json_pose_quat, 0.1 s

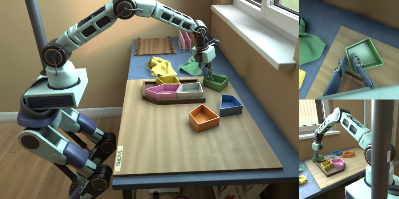R 731 127 53, 26 20 -94, 63 -77 0, 22. Base. Camera 435 -1119 642, -1 87 -49, 100 -2 -5
{"arm": {"position": [0.731, 0.127, 0.053], "rotation": [0.054, -0.929, -0.332, -0.157], "gripper": 0.022}, "base": [0.000, 0.000, 0.000]}

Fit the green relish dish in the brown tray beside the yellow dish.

{"arm": {"gripper": 0.000}}
